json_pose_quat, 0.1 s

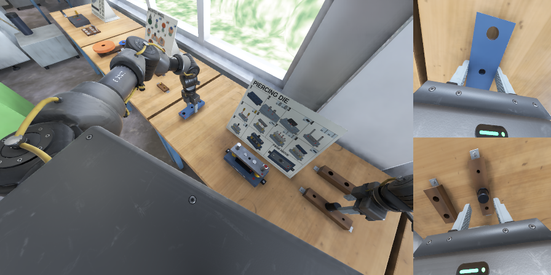R 411 -390 114, 0 0 -100, -95 31 0, 50. L 615 412 28, 0 0 -100, -25 -97 0, 56. Base. Camera 115 36 676, 46 25 -85, 48 -88 0
{"right": {"position": [0.411, -0.390, 0.114], "rotation": [0.002, 0.588, -0.809, 0.000], "gripper": 0.050}, "left": {"position": [0.615, 0.412, 0.028], "rotation": [0.001, 0.992, -0.124, -0.002], "gripper": 0.056}, "base": [0.000, 0.000, 0.000]}

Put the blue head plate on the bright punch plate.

{"right": {"position": [0.408, -0.392, 0.114], "rotation": [0.000, 0.588, -0.809, 0.001]}, "left": {"position": [0.598, 0.375, 0.075], "rotation": [0.001, 0.999, -0.046, -0.002], "gripper": 0.046}}
